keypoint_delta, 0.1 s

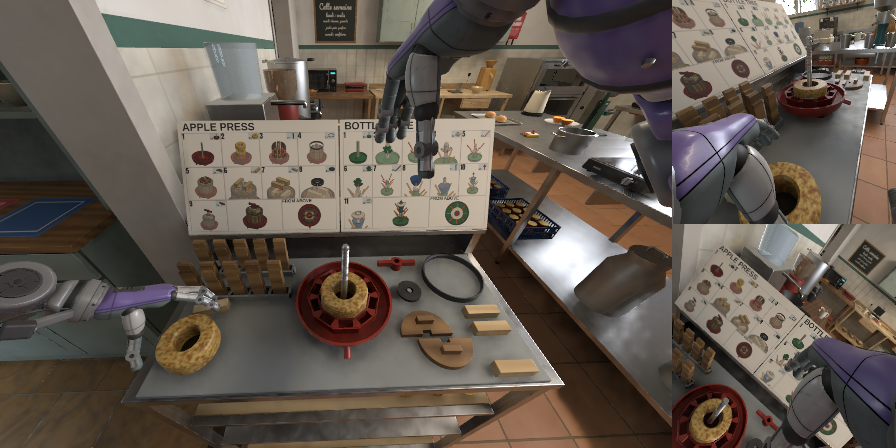R 81 96 276, 0 100 0, -21 0 98, 96, tips 15 -12 123, 21 106 124, 4 106 125, -13 107 122. L -296 429 208, 38 89 -26, -67 6 -74, 96, tips 15 24 116, 21 -118 117, 4 -118 118, -13 -119 115. Base. Head -12 38. Camera 517, 0 61 79, 100 0 0

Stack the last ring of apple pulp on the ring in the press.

R500500500 L499520502t500500500i500499500m499500499r499500499 B500500500 E500500
